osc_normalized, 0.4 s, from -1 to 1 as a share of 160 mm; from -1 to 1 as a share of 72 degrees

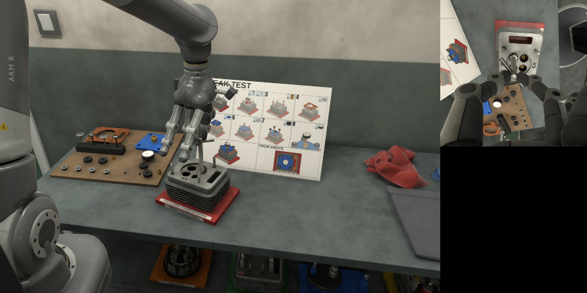R 472 -255 209, 0 0 -100, -89 46 0, 8, tips 0 -17 175, 30 122 159, 0 14 177, -30 120 162. Base. Camera -267 -322 622, 86 1 -52, 1 -100 0

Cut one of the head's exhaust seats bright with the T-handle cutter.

[-0.001, 0.000, 0.009, 0.000, 0.001, 0.250, 1.00, 0.000, 0.025, -0.011, 0.000, -0.057, 0.044, 0.000, -0.018, -0.003, 0.000, -0.068, 0.059, 0.000, 0.000, 0.000]
